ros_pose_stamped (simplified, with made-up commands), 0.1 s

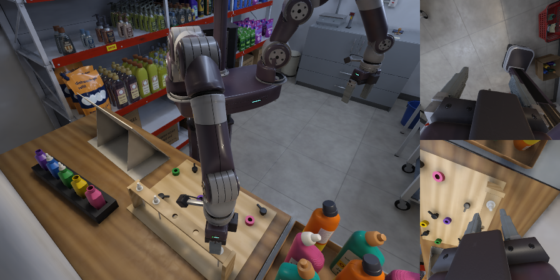R 541 -255 176, -1 -1 -100, 87 -50 -1, 44. L 239 500 295, 0 0 -100, 0 -100 0, 94. Base. Camera 812 -385 762, -72 29 -64, 37 93 1
right_pose: {position: {x: 0.5414, y: -0.2553, z: 0.1759}, orientation: {x: -0.865, y: -0.502, z: 0.008, w: 0.002}}
right_gripper: {position: 0.0441}
left_pose: {position: {x: 0.2395, y: 0.5000, z: 0.2946}, orientation: {x: 1.000, y: 0.000, z: -0.001, w: 0.001}}
left_gripper: {position: 0.0940}
base: {forward: 0.0000, left: 0.0000, turn_left: 0.000}

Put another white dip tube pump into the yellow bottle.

right_pose: {position: {x: 0.5481, y: -0.2505, z: 0.1471}, orientation: {x: -0.865, y: -0.502, z: 0.002, w: 0.001}}
left_pose: {position: {x: 0.2392, y: 0.4999, z: 0.2947}, orientation: {x: 1.000, y: 0.000, z: -0.001, w: 0.001}}
